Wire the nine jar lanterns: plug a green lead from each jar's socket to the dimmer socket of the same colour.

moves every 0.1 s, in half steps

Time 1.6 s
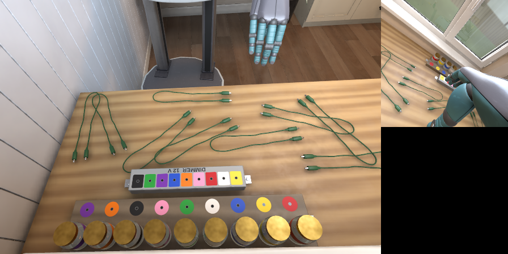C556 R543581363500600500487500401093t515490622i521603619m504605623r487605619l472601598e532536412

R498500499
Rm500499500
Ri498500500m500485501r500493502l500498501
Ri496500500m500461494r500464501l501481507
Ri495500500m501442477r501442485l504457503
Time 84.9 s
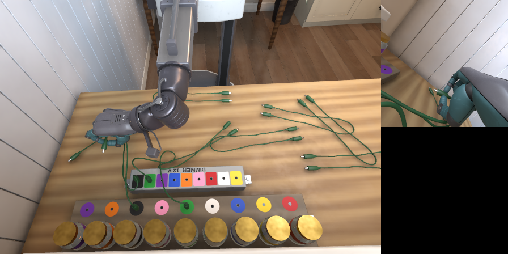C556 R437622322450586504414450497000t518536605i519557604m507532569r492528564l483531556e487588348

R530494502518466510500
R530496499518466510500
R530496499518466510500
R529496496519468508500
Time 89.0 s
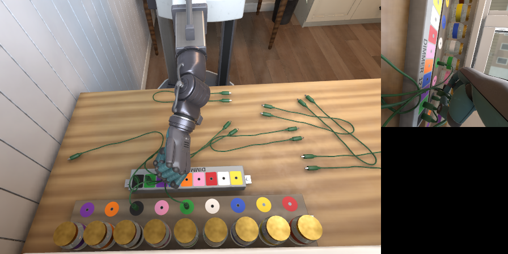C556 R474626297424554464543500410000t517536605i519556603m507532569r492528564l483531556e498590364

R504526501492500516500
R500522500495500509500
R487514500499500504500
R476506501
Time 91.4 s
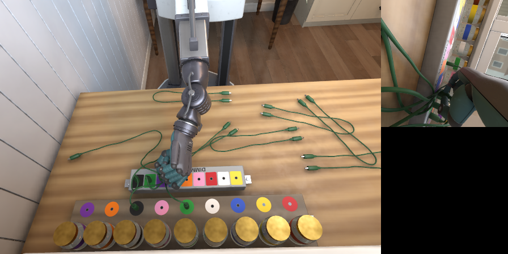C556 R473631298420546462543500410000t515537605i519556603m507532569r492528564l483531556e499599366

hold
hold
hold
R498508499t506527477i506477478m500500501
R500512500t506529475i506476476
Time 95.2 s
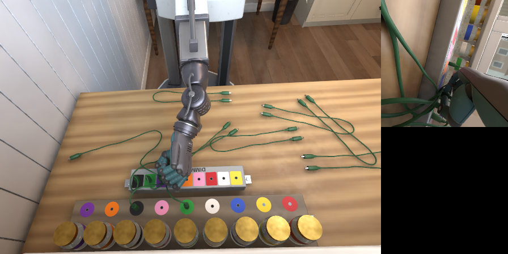C556 R473633299420546462543500410000t517535604i519561603m507534581r492530573l483531564e499600366

R519492508t501489501i498510502m499501506r500501503l499501504
R522492511t501496500i499505501m499501503r500501503
R521492509t501500500i500500501m500501502r500501503l500501502
R512496505r500501503l500501505
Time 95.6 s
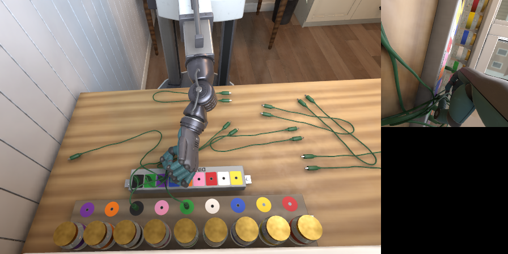C556 R477631301420546462543500410008t518528604i518567605m506535586r492531576l482532567e503598368

hold
R498500499
hold
R500500500
R502500501
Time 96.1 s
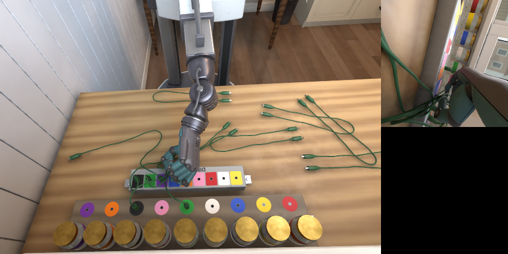C556 R478631301420546462543500410007t518529604i518566605m506536586r492531578l482532570e503598368

R503500503
R506498502
R507496504
R509494505
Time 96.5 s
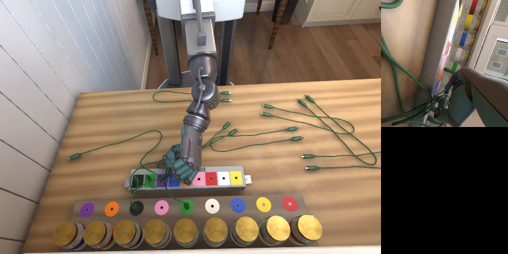C556 R479630302420546462543500410007t518529604i518566605m506536586r492531578l482532570e504597369

R507494504
R506492502
R506490502
R506490502
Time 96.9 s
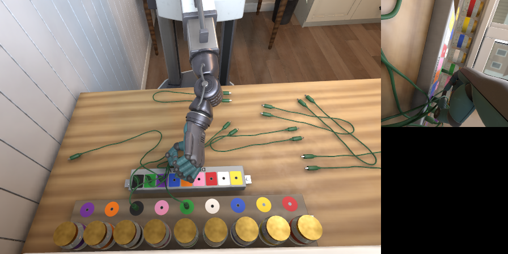C556 R481628303420546462543500410007t518529604i518566605m506536586r492531578l482532570e506596370

R503492503
R502492501
R502490501
R500488500
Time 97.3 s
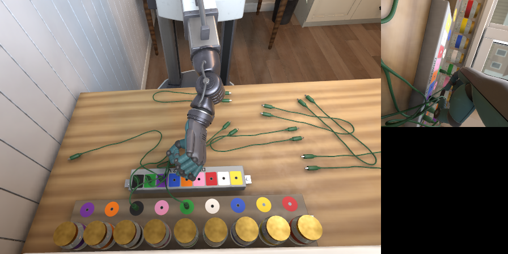C556 R482626303420546462543500410007t518529604i518566605m506536586r492531578l482532570e507594370

R500488500
R500488500
R498490499
hold
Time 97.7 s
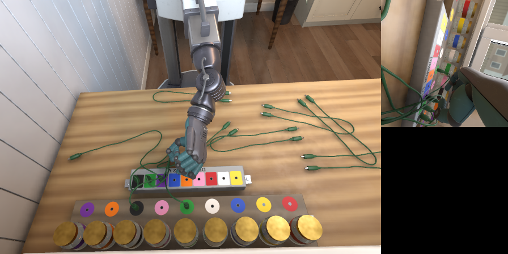C556 R482624303420546462543500410007t518529604i518566605m506536586r492531578l482532570e507592371

hold
hold
R493482502495504496500
R485466503492510491500
R475466505491518482500
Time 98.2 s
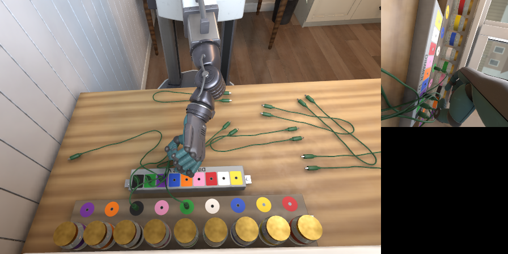C556 R481621304420547463540496408007t518529604i518566605m506536586r492531578l482532570e506589371

R468474504489526475500
R466484506488528474500
R468490507489528475500
R467494509489528475500
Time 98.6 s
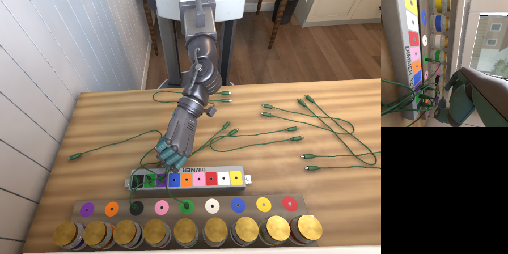C556 R475617306424559474520483404007t518529604i518566605m506536586r492531578l482532570e503585370

R466496506489528475500
R466498506489530475500
R468498507489530475500
R468498507488530477500
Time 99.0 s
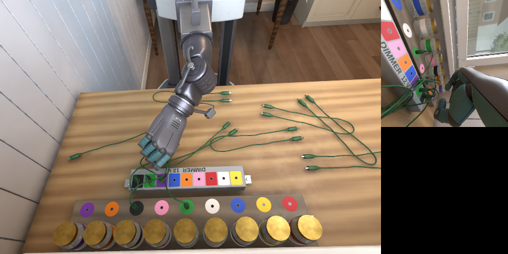C556 R468617308431571484496474404007t518529604i518566605m506536586r492531578l482532570e500583368

R468498507487530478500
R465500507487530478500
R465500507487530478500
R468500507487530478500
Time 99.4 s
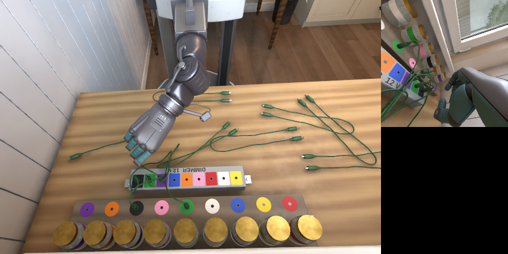C556 R462617310440580490471467410007t518529604i518566605m506536586r492531578l482532570e497581366

R468498507487532478500
R468498507487532478500
R468500507485530480500
R468500507487530481500
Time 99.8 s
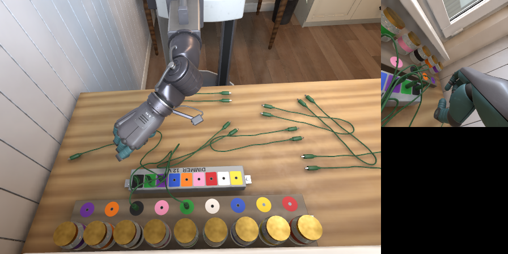C556 R456617312452587493446465424007t518529604i518566605m506536586r492531578l482532570e493579363

R467500509487532481500
R467500509486532483500
R468502507486534483500
R468502507486534483500
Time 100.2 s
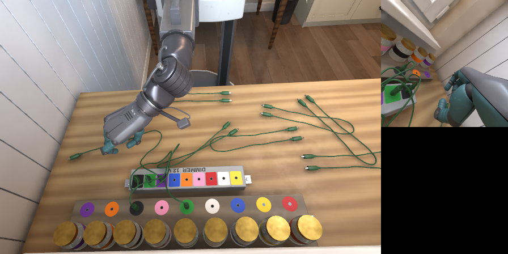C556 R449617314463593494426466443007t518529604i518566605m506536586r492531578l482532570e489577360

R466500506484532484500
R466500506486532486500
R471500507487532487500
R481502505492522491500
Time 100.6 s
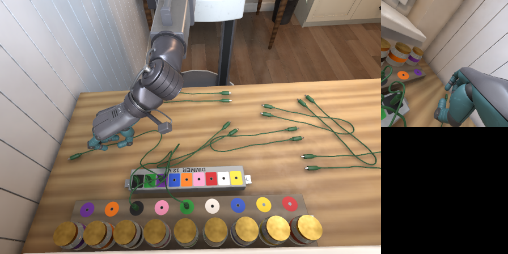C556 R443617315471595491411470466007t518529604i518566605m506536586r492531578l482532570e484576357

hold
hold
hold
R487500503494512495500
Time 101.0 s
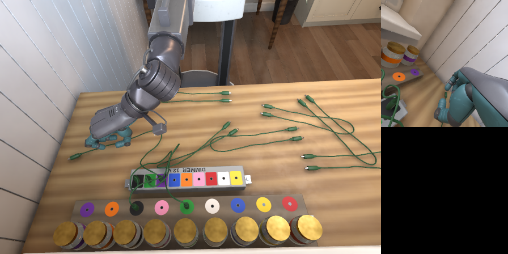C556 R442618315473596491409471469007t518529604i518566605m506536586r492531578l482532570e483576356

R474502507488528490500
R466502506486534488500
R466502506486536488500
R467504509486536488500
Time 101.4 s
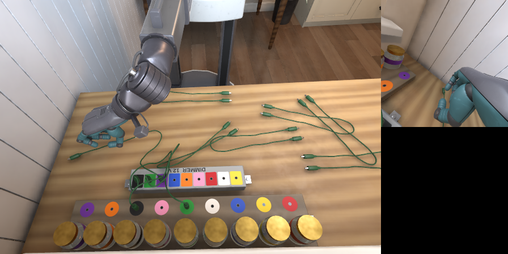C556 R437618317478597487403477493007t518529604i518566605m506536586r492531578l482532570e478575353

R468504507486536488500
R468504507488536490500
R468506507488536490500
R468506507489536491500
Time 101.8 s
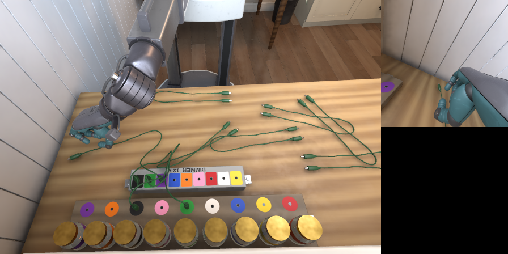C556 R430619319481597483403485521007t518529604i518566605m506536586r492531578l482532570e472574349

R468506507488538493500
R466508506490538494500
R469512506490538494500
R469514506492538494500
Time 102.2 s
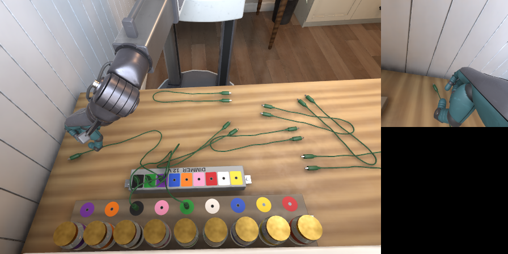C556 R424621320481596480412493547007t518529604i518566605m506536586r492531578l482532570e465574344

R469514506492538494500
R472518505493538496500
R475522505494538498500
R475528505497538497500
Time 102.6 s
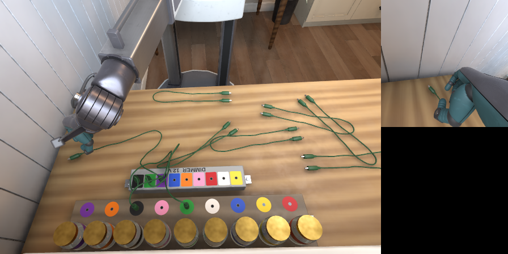C556 R418625321478596480429499570007t518529604i518566605m506536586r492531578l482532570e458577338

R476530504497538497500
R479534503498540499500
R481536505500538500500
R485536503501530498500
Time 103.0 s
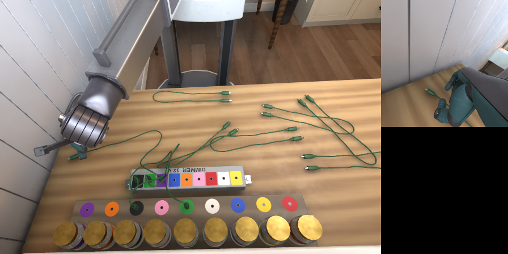C556 R413631323474595485451501587007t518529604i518566605m506536586r492531578l482532570e451582331

R489532501501520498500
R494520501503510500500
hold
hold
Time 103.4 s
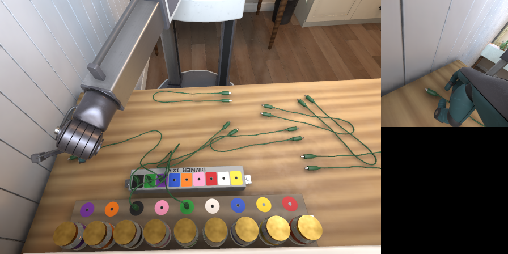C556 R412636323473596489460500592007t518529604i518566605m506536586r492531578l482532570e448586328

hold
hold
R490506499
R480514499498496499500
R474520499498494499500
